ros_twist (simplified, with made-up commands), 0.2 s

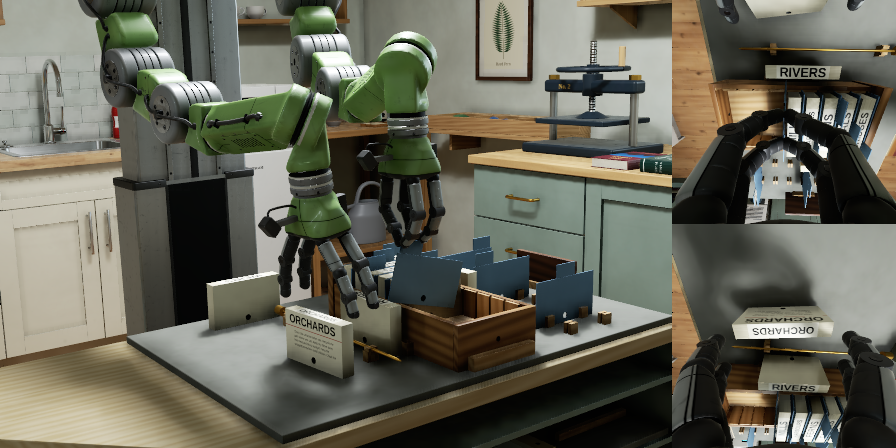R 602 -141 114, -1 14 -99, -100 -9 0, 126, tips 18 -74 147, 18 74 147, -18 74 146, -18 -74 146. L 608 11 177, 2 2 -100, -100 2 -2, 0, tips 18 6 146, 18 -7 146, -18 -5 145, -18 4 145. Base. Camera 1606 -820 446, -81 56 -19, 58 82 -3

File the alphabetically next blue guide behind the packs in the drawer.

right_twist: {linear: {x: 0.000, y: 0.000, z: 0.000}, angular: {x: 0.00, y: 0.00, z: 0.00}}
right_gripper: {position: 0.126}
right_thumb: {thumb_x: 0.000, thumb_y: 0.000, thumb_z: 0.000}
right_index: {index_x: 0.000, index_y: 0.000, index_z: 0.000}
right_middle: {middle_x: 0.000, middle_y: 0.000, middle_z: 0.000}
right_ring: {ring_x: 0.000, ring_y: 0.000, ring_z: 0.000}
left_twist: {linear: {x: 0.001, y: 0.003, z: 0.016}, angular: {x: 0.03, y: 0.03, z: 0.00}}
left_gripper: {position: 0.000}
left_thumb: {thumb_x: 0.000, thumb_y: 0.000, thumb_z: 0.000}
left_index: {index_x: 0.000, index_y: 0.000, index_z: 0.000}
left_middle: {middle_x: 0.000, middle_y: 0.000, middle_z: 0.000}
left_ring: {ring_x: 0.000, ring_y: 0.000, ring_z: 0.000}
cmd_vel: {linear: {x: 0.000, y: 0.000}, angular: {z: 0.00}}
